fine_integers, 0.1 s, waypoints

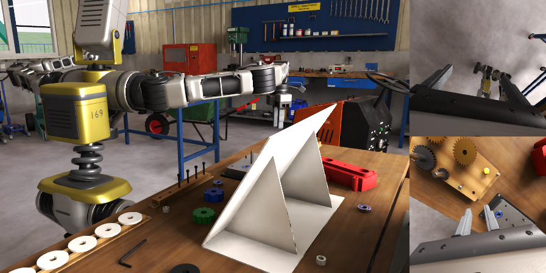R 491 -450 130, 0 1 -100, -74 -68 -1, 28. L 330 329 186, 0 0 -100, 18 -98 0, 110. Base. Camera -753 -811 412, 85 47 -25, 48 -88 -2
49103,-44954,13018,-28688,12617,73,2767,32986,32930,18574,31248,2905,52,11000,0,0,0

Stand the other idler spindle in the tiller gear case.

53957,-45819,11818,-28461,13171,-107,2768,32990,32943,18554,31302,2851,-15,11000,-64,5,-3
